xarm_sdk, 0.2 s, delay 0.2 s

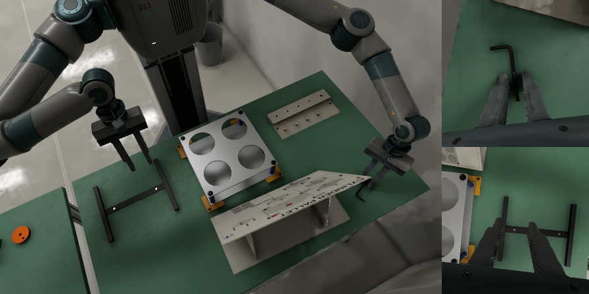R 467 -255 248, 31 -2 -95, -4 -100 1, 41. L 767 394 15, 10 -28 -96, -93 -36 1, 22. Base. Camera 938 -161 1013, -46 15 -87, 44 90 -7
right.set_servo_cartesian([467.4, -255.2, 248.5, 179.6, -18.3, -1.9])
right.set_gripper_position(271)
left.set_servo_cartesian([767.0, 393.7, 15.1, 179.6, -17.0, -68.6])
left.set_gripper_position(143)
base.move(0.0, 0.0, 0.0)

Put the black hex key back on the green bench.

right.set_servo_cartesian([468.0, -254.7, 248.2, 179.6, -18.3, -1.9])
left.set_servo_cartesian([757.3, 401.7, 48.7, 179.6, -17.1, -68.6])
left.set_gripper_position(144)
